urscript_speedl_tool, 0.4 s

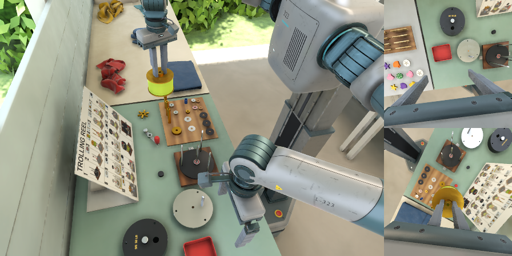R -104 522 752, -1 100 0, -81 0 -58, 26. L 122 608 243, 0 100 0, -23 0 97, 128. Base. Camera 874, 2 74 67, 100 -3 0

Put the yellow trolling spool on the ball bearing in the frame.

speedl(in_tool([0.260, -0.028, 0.061, 0.00, 0.00, 0.00]), a=5) # right
rq_move(255) # right
speedl(in_tool([0.000, -0.001, 0.000, 0.00, 0.00, 0.00]), a=5) # left
rq_move(0) # left
set_base([0.000, 0.000, 0.000])
